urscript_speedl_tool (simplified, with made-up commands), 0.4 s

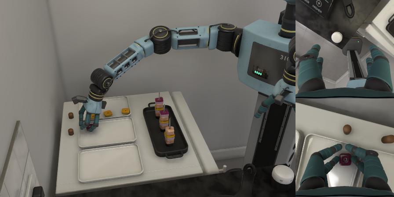R -267 810 1004, -37 91 -17, -42 0 91, 6, tips 19 -13 128, 19 9 127, -19 23 130, -19 -21 130. L 380 553 700, 0 100 0, -71 0 70, 112, tips 19 66 131, 19 -66 131, -19 -66 131, -19 66 131. Base. Camera 837, -1 56 83, 100 1 0

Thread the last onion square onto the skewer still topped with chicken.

right: speedl(in_tool([-0.003, -0.037, -0.093, -0.01, -0.01, 0.02]), a=5)
right: rq_move(244)
right: set_thumb([0.000, 0.000, 0.000])
right: set_index([0.000, 0.000, 0.000])
right: set_middle([0.000, 0.000, 0.000])
right: set_ring([0.000, 0.000, 0.000])
left: speedl(in_tool([0.002, 0.001, 0.000, 0.00, 0.00, 0.00]), a=5)
left: rq_move(0)
left: set_thumb([0.000, 0.000, 0.000])
left: set_index([0.000, 0.000, 0.000])
left: set_middle([0.000, 0.000, 0.000])
left: set_ring([0.000, 0.000, 0.000])
set_base([0.000, 0.000, 0.000])
